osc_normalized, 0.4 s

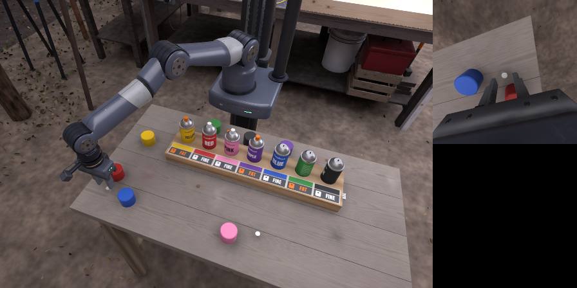R 685 -255 47, -1 0 -100, 1 -100 0, 35. Base. Camera 1019 262 820, -62 -23 -75, -37 93 2

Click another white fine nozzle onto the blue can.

[-0.002, 0.002, -0.068, 0.000, 0.000, 0.000, 0.36, 0.000, 0.000, 0.000]
